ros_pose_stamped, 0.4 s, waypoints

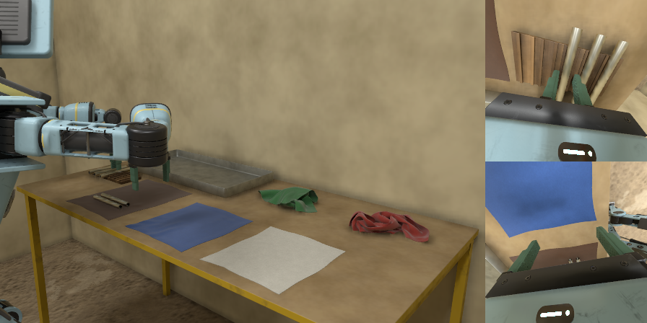R 438 -287 931, 0 0 -100, -100 -1 0, 110. L 637 215 846, 0 0 -100, -2 100 0, 27. Base. Camera -407 -1411 1366, 73 64 -26, 66 -75 1
right_pose: {position: {x: 0.4378, y: -0.2867, z: 0.9308}, orientation: {x: -0.712, y: 0.702, z: -0.001, w: 0.002}}
right_gripper: {position: 0.1100}
left_pose: {position: {x: 0.6369, y: 0.2152, z: 0.8464}, orientation: {x: 0.009, y: -1.000, z: 0.001, w: 0.001}}
left_gripper: {position: 0.0267}
base: {forward: 0.0000, left: 0.0000, turn_left: 0.000}

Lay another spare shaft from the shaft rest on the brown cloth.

right_pose: {position: {x: 0.4378, y: -0.2864, z: 0.9307}, orientation: {x: -0.712, y: 0.702, z: -0.001, w: 0.002}}
left_pose: {position: {x: 0.6364, y: 0.2157, z: 0.8311}, orientation: {x: 0.008, y: -1.000, z: 0.003, w: 0.002}}
base: {forward: 0.0001, left: -0.0002, turn_left: 0.000}
